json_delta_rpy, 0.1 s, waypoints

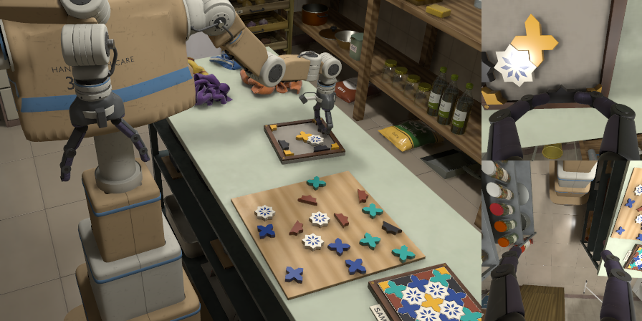R 401 -84 1239, 0 0 -100, 0 100 0, 126, tips 0 -74 146, 0 74 147. L -99 719 823, 0 0 -100, -98 17 0, 35, tips 0 26 130, 0 -25 131. Base. Camera 1271 -207 1843, -74 34 -58, 41 91 0

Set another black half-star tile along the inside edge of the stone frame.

{"right": {"position": {"x": -0.1, "y": 0.4, "z": -0.1}}, "left": {"position": {"x": 0.3, "y": 0.3, "z": -1.4}, "grip": 0.16, "thumb": {"thumb_x": 0.0, "thumb_y": -2.5, "thumb_z": -0.5}, "index": {"index_x": 0.0, "index_y": 3.0, "index_z": -0.5}}, "base": {"forward": 0.0, "left": 0.1, "turn_left": 0.0}}
